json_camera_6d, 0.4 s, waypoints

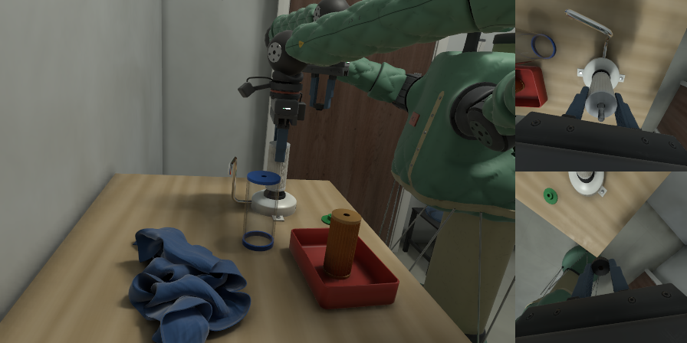R 162 -178 911, -8 94 32, -86 -23 46, 29. L 47 -41 772, -8 94 32, -4 -33 94, 44. Base. Camera 339, 8 -94 -32
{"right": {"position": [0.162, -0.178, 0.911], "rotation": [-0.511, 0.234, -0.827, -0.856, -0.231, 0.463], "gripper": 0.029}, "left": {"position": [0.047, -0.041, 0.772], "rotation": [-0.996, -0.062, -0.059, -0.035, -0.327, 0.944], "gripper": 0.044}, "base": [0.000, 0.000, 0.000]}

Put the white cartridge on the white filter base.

{"right": {"position": [0.163, -0.178, 0.911], "rotation": [-0.511, 0.238, -0.826, -0.855, -0.237, 0.461], "gripper": 0.001}, "left": {"position": [0.046, -0.024, 0.778], "rotation": [-0.996, -0.062, -0.065, -0.041, -0.328, 0.944], "gripper": 0.035}, "base": [0.000, 0.000, -0.001]}
